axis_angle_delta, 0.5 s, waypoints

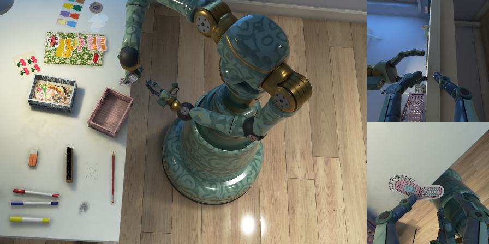R 266 -293 12, -12 -1 -99, -99 -6 12, 48, tips 0 -20 96, 0 39 97. L 236 -244 1, 17 -99 0, 0 0 -100, 14, tips 0 12 97, 0 -12 97. Camera 865 349 1669, -34 -22 -91, -72 68 11

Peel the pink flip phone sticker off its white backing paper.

right position: -0.2 -0.1 -0.9; rotation: 0.07 -0.99 0.13 11.0; gripper: 5.0; thumb: 0.0 -0.2 0.1; index: 0.0 0.0 0.0
left position: 0.0 0.0 0.0; gripper: 1.3; thumb: 0.0 0.0 0.0; index: 0.0 0.0 0.0
